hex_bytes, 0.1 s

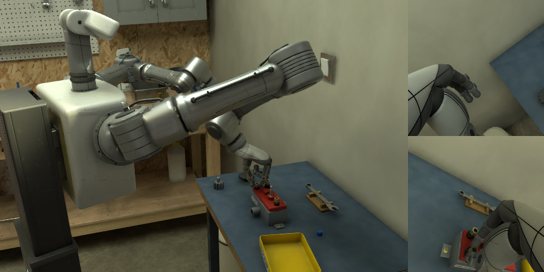R 145 608 1108, 0 100 0, 100 0 -5, 1, tips 17 38 134, 17 62 135, 7 48 68, -11 46 60. L 69 510 1415, 0 100 0, -96 0 -26, 67, tips 12 -9 134, 26 -92 136, 6 -93 136, -11 -44 71. Base. Camera 692, -1 37 93, 100 4 0

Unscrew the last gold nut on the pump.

7FF8088047FF7F894AFDF7FF7E48028008218078008008008008008008008008008008008005B5800800800800800800800800800800800800800800800
